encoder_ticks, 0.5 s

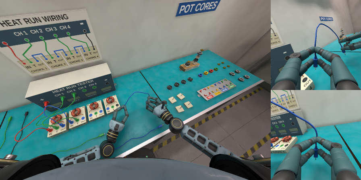R joints -11 45 -38 118 113 13 16, 443 -93 98, 82 55 -18, 52 -83 -18, 0, tips 19 -2 130, 19 7 132, -19 11 130, -19 -11 130. L joints -9 42 -62 114 71 54 12, 370 70 128, 92 -34 19, -26 -91 -33, 0, tips 19 2 130, 19 -6 132, -19 -11 131, -19 10 131. Torso joints 739. Base. Head 0 53. Camera 126 0 631, 60 0 -80, 0 -100 0
1918,2563,1618,3390,3338,2192,2226,0,19,-2,130,19,7,132,-19,11,130,-19,-11,130,1943,2524,1341,3341,2860,2660,2183,0,19,2,130,19,-6,132,-19,-11,131,-19,10,131,739,0,0,2048,2047,2648

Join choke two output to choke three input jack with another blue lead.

1813,2330,1504,3417,3067,2520,2030,0,19,35,98,19,-42,74,-19,-36,81,-19,37,81,1819,2325,1360,3348,2948,2888,2152,0,19,-33,98,19,43,75,-19,37,81,-19,-39,80,738,0,0,2048,2046,2647
